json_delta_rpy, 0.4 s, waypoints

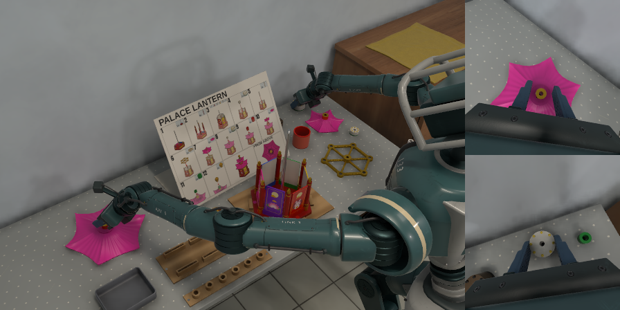R 715 -341 17, 57 -15 -81, -26 -97 0, 46. L 708 523 67, 62 25 -74, 37 -93 -1, 41. Base. Camera -202 918 1175, 52 -52 -68, -69 -72 2

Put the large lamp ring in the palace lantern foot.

{"right": {"position": {"x": -13.1, "y": 20.4, "z": 53.9}, "rotation": {"roll": 0.0, "pitch": -0.1, "yaw": -0.2}, "grip": 0.33}, "left": {"position": {"x": 0.0, "y": -0.2, "z": 0.0}}}
